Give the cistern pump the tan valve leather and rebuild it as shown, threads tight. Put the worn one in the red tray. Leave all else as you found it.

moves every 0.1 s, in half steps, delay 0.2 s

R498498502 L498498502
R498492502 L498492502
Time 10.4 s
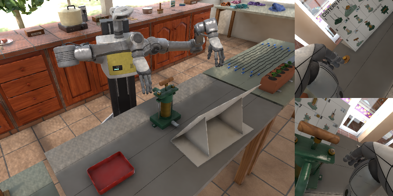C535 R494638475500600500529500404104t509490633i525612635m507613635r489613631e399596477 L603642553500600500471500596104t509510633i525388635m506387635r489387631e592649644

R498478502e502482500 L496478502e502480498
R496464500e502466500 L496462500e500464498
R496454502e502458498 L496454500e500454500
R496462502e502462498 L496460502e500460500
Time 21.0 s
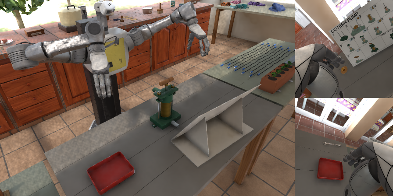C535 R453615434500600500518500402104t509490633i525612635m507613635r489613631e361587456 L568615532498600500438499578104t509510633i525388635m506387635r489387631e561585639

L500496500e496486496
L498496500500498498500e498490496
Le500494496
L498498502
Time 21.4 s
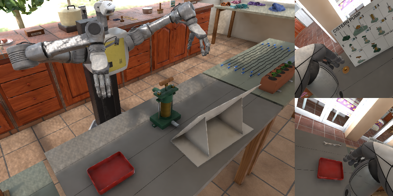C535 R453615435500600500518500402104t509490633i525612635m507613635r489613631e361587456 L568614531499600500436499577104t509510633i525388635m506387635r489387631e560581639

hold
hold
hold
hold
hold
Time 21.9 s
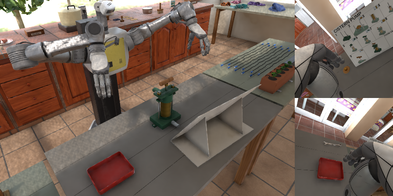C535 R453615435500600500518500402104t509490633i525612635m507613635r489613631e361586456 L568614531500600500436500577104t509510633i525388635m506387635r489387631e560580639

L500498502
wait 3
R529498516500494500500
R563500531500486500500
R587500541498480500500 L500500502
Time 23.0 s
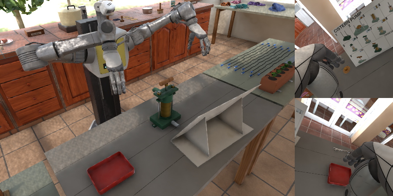C535 R469615441500600500530500404104t509490633i525612635m506613635r489613631e375587453 L569614531500600500436500577104t509510633i525388635m506387635r489387631e560580639

R596498547500478498500e589502505
R596500547500478498500e589502509
R596502547500478498500
R596500547500478498500
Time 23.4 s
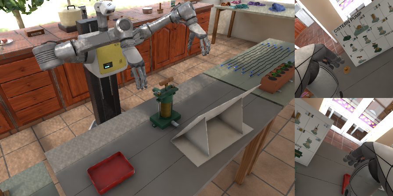C535 R489615451499600500544500410104t509490633i525612635m506613635r489613631e393586453 L569614531500600500436500577104t509510633i525388635m506387635r489387631e560580639

R594500545500478498500 L496498502
R585500542500480496500
R573500535500482496500
R542498521
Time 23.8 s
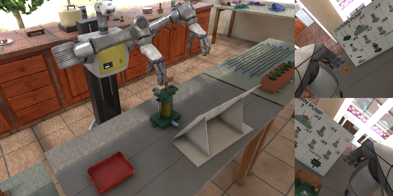C535 R510616460499600500558501418104t509490633i525612635m506613635r489613631e411586456 L569614532500600500436500577104t509510633i525388635m506387635r489387631e560580640

R513496507500496498500
hold
hold
hold
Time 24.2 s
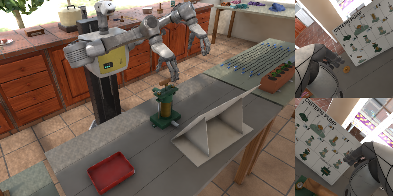C535 R521616465499600500564500423104t509490633i525612635m506613635r489613631e420587459 L569614532500600500436500577104t509510633i525388635m506387635r489387631e559580640

hold
R498498500
R498496500
hold
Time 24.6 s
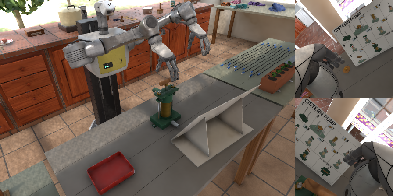C535 R520616464500600500564500423104t509490633i525612635m506613635r489613631e420587459 L569614532500600500436500577104t509510633i525388635m506387635r489387631e559580640

hold
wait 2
Rr500491501
Rr499460495
Ri501500500r500434467
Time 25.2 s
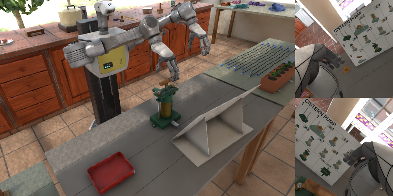C535 R521615464500600500564500423104t509490633i525612635m506613635r489613631e420587459 L569614532500600500436500577104t509510633i525388635m506387635r489387631e559580640

Rr500444446
Rr502473451
Rr501495474
Rr501500490
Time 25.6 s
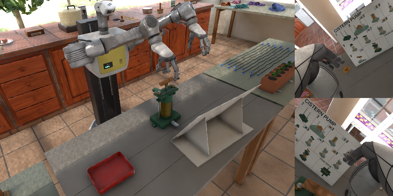C535 R521615464500600500564500423104t509490633i526612635m506613635r489544589e420587459 L569614532500600500436500577104t509510633i525388635m506387635r489387631e559580640

Rr500500495
R498512502t501505501i500496501m500497500
R498536502t501509501i500493501m500493500e500516494
R500558502t502511500i500490500m500490500
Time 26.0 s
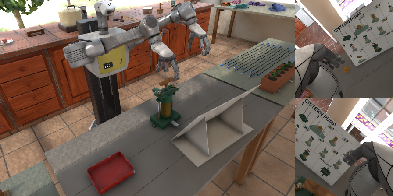C535 R521616464500600500564500423104t509490633i526612635m506613635r489543572e420587459 L569614532500600500436500577104t509510633i525388635m506387635r489387631e559580640

R498568502t501503500i500495500m500495500
R498558494t500502500i500498500m500495500
R498530480t500501500i500501500m500499500
R502506470t500511500i500496500m500496500r500500499
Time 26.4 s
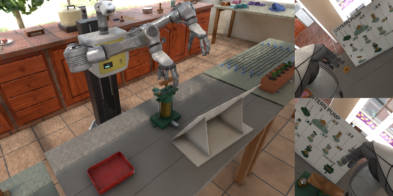C535 R521628465500600500564500423088t510500634i526602636m506604635r489543572e420592458 L569614532500600500436500577104t509510633i525388635m506387635r489387631e560580640

R506496469t500500499i500501500m500499500r500501500
R512496473t500499500i500498500m500498500
R518498475t500501500
R528500478
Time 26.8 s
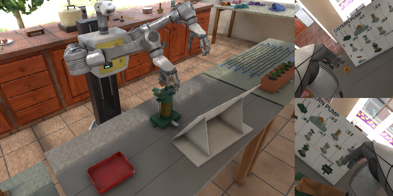C535 R522630459500600500564500423086t510499633i526602636m506601635r489544571e419595456 L569614532500600500436500577104t509510633i525388635m506387635r489387631e560580640

R545500483t502511501r500499500
R560500497t502516502
R574498526t503521502e565494537
R559500560t503517501
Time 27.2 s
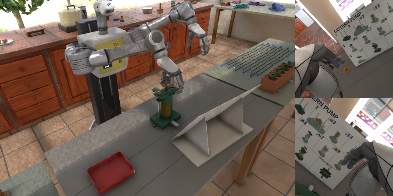C535 R527629455499600500565501424094t509490632i526600636m506600635r489544572e424596458 L568614532500600500436500577104t509510633i525388635m506387635r489387631e560580639

R518494583
R472494578
R438494553t500497500
R425498514t499493500
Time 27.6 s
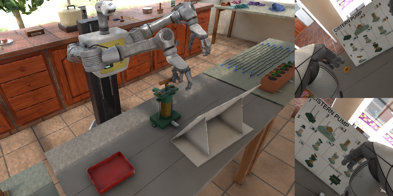C535 R537630467500600500565500424071t513514634i526600636m506600635r489543571e434594464 L570615532499600500436500577104t509510633i525388635m506387635r489387631e560580640

R426498476t498489500e439500469
R448498446t498489500e446500474
R478498425t498490499
R516498427
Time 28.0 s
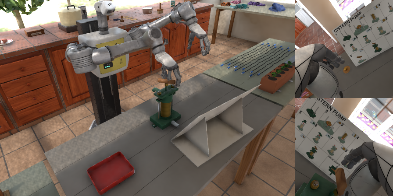C535 R524629468501600499564499423077t511507634i526600636m506600635r489543571e424594459 L569614532500600500436500577104t509510633i525388635m506387635r489387631e560580640

R552500446
R569500483
R570498523t500503501
R548496554t501504501
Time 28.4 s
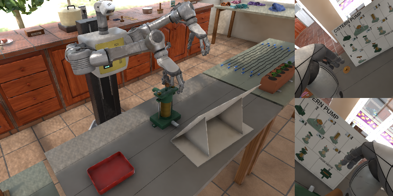C535 R529629456499600501564501423086t510498633i526600636m506600635r489543571e423595458 L568614532500600500436500577104t509510633i525388635m506387635r489387631e560580640

R518496577t501504501e532492522
R478496576e498490502
R442496557e469492484
R423498518t499495499
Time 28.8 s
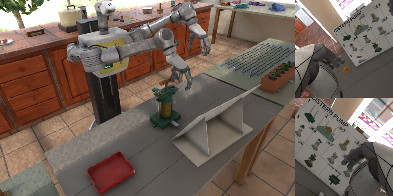C535 R537629466500600500565500424078t511506634i526600636m506600635r489543571e434594464 L569615532500600500436500577104t509510633i525388635m506387635r489387631e559580640

R424498478t499494499
R446496446t499493499
R478498425
R517498429
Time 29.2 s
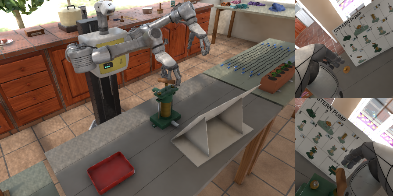C535 R524629468501600499564499423081t511503634i526600636m506600635r489543571e424593459 L569614532500600500436500577104t509510633i525388635m506387635r489387631e559580640

R550500446
R569500483t501503500
R570498521t501505500e567496537
R550496554t501505500
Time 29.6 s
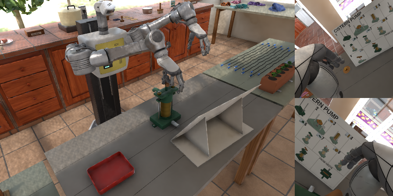C535 R529629456499600501564501423087t510497633i526600636m506600635r489543571e423595458 L568614532500600500436500577104t509510633i525388635m506387635r489387631e559580640

R518496577t501504500
R478498576t500501500
R442496557t500498500
R425496520t499495500
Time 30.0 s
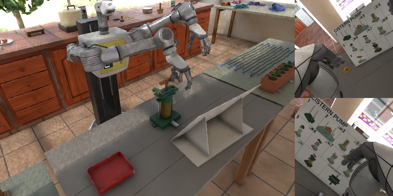C535 R537629466500600500565500424078t511506633i526600636m506600635r489543571e434594464 L569615532500600500436500577104t509510633i525388635m506387635r489387631e559580640

R424496480t499493500e439498469
R444498448t499493500
R476500426t499495500
R516500427t500498500
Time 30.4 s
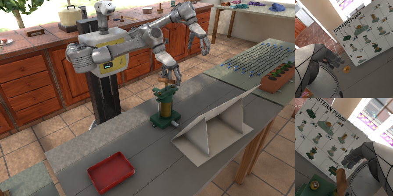C535 R524628469501600499564499423081t511503634i526600636m506600635r489543571e424593459 L569614532500600500436500577104t509510633i525388635m506387635r489387631e559580640

R550500446
R569500483t501504501
R570498521t501506501
R550496554t501507501e555494534
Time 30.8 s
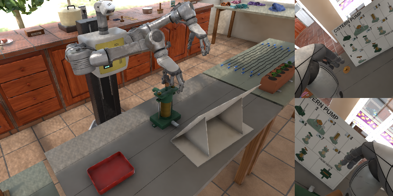C535 R528629456499600501564501423088t510496633i526600636m506600635r489543571e423595458 L569614531500600500436500577104t509510633i525388635m506387635r489387631e560580640

R520496577t501506501e530490522
R480496576t500501500
R444496556
R430498527t499495499
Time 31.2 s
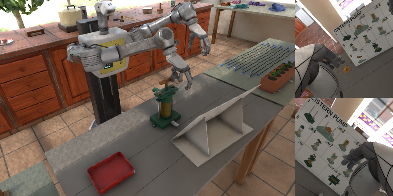C535 R537629466500600500565500424077t511507635i526600636m506600635r489543571e434594464 L569615532500600500436500577104t509510633i525388635m506387635r489387631e559580640

R438498503t499492499
R459498491t499493499
Rt499494499
hold
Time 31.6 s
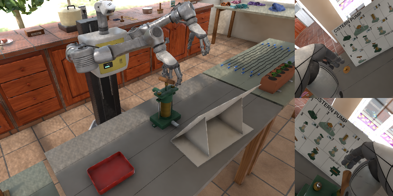C535 R526628471501600499564499423080t511504634i526600636m506600635r489543571e426593460 L568614532500600500436500577104t509510633i525388635m506387635r489387631e559580640

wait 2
Rt500501500
hold
R496498500t500502501
hold
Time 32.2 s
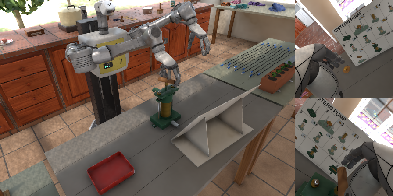C535 R525629471500600500564500423084t510500633i526600636m506600635r489543571e424593459 L569614532500600500436500577104t509510633i525388635m506387635r489387631e560580640

Rt500502501
hold
R496498498t500502500
R496498500500502500500t500501500m500498500
R494498500500512500500t501503500i500497500m500495500
R494498500500522500500t501504500
R494498500500526500500m500495500
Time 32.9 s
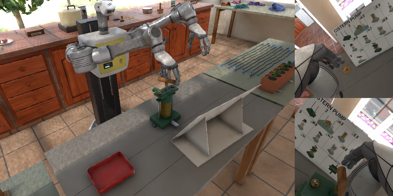C535 R524628471500600500563500422082t511502634i526600636m506599635r489543571e424593459 L569614532500600500436500577104t509510633i525388635m506387635r489387631e559580640

R494498502500528500500t501504500i500497500m500495500
R494498502500528500500t501504500m500495500
R494498502498528500500i500497500m500495500e521488516
R494498502498528500500t501504500i500497500m500495500
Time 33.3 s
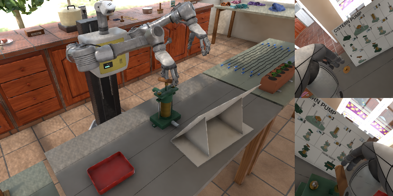C535 R524629471500600500547500412072t511506634i526596636m506592635r489543571e427592461 L569614532500600500436500577104t509510633i525388635m506387635r489387631e560580640

R494498502500528500500t501504500i500497500m500495500e519478519
R494498502500530500500t501504500i500497500m500495500e516466523
R492496501500530500500t501504500i500496500m500495500e514460525
R492496503500528500500t501504500m501495500e514460527
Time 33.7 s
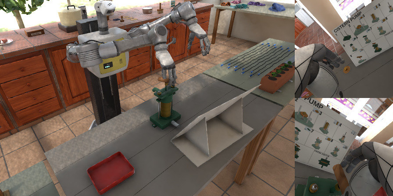C535 R523629471500600500528500404062t512511634i526592636m506586635r489543571e431589464 L569614532500600500436500577104t509510633i525388635m506387635r489387631e559580640

R494496502500528500500t501504500i500496500m501495500e516460529
R494498500500528500500t501504500i500496500m500495500e518464531
R494498500500528500500t501504500i500496500m500495500e519466533
R492498501498528500500t501504500i500495500m500495500e519466535
